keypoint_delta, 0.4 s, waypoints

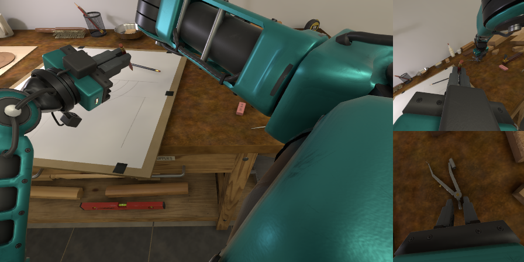R 137 374 654, 11 86 50, 98 0 -22, 25. L -154 184 372, 48 5 87, 73 52 -44, 7. Camera 401, 0 74 68, 100 0 0

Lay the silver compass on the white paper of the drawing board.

R501508500498501500498501500 L500500500495497503505503497
